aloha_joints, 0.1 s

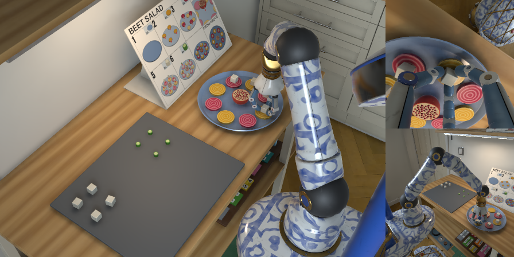R joints 31 33 -21 103 16 47 -150, 374 -338 34, 0 0 -100, 0 100 0, 23, tips 0 -19 147, 17 9 147, -19 9 147. Torso joints 520. Base. Camera -30 672 1127, 38 -55 -75, -82 -57 0
[0.534, 0.579, -0.375, 1.805, 0.281, 0.813, -2.618, 0.16, 0.000, -0.019, 0.147, 0.017, 0.009, 0.147, -0.019, 0.009, 0.147, 0.520, 0.000, 0.000, 0.000]

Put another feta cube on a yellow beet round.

[0.533, 0.576, -0.376, 1.804, 0.279, 0.817, -2.617, 0.20, 0.000, -0.021, 0.147, 0.020, 0.011, 0.147, -0.021, 0.011, 0.147, 0.520, 0.000, 0.000, -0.001]
